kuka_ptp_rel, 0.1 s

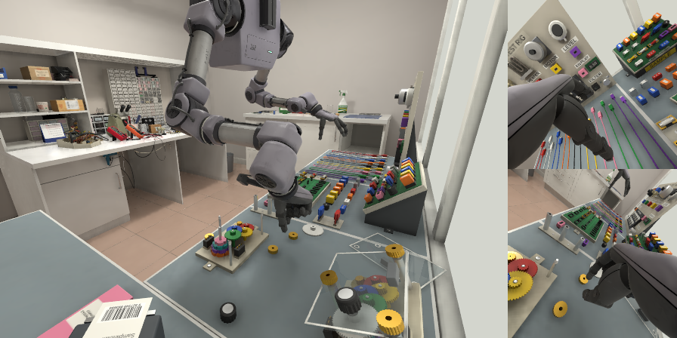R joints 1 29 87 68 -90 -92, 364 -344 69, -1 5 -100, 0 100 5, 9, tips 15 30 125, 22 64 126, 5 43 74, -11 40 66, -27 38 59. L joints -46 20 133 -4 -36 23, 290 320 190, 24 0 -97, -97 0 -24, 96, tips 15 12 123, 26 -105 124, 5 -106 125, -16 -106 122, -40 -102 103. Torso joints 575. Base. Camera 576 -824 391, -52 80 -31, 84 54 -1

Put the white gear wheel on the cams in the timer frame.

R: PTP_REL {A1 1.06, A2 -3.37, A3 0.14, A4 -3.38, A5 -0.73, A6 0.89}
R: GRIP(9.0)
L: PTP_REL {A1 -0.02, A2 -0.07, A3 0.01, A4 0.02, A5 0.00, A6 -0.08}
